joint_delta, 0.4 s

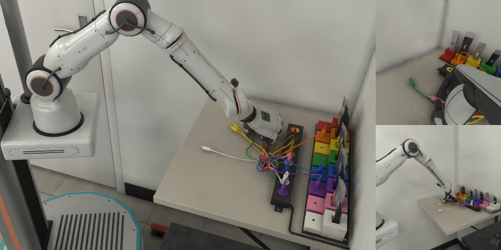R joints 10 45 92 69 28 -71, 783 9 0, 3 42 -91, 100 -8 0, 0, tips 24 50 154, 26 81 156, 9 62 96, -14 59 87, -31 58 78. Torso joints 525. Base. Camera 392 -1119 919, 8 79 -61, 100 -9 2

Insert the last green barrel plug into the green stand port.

R502477506479508522509t501494501i499508501m500500505r500498507l500499504 B500500500
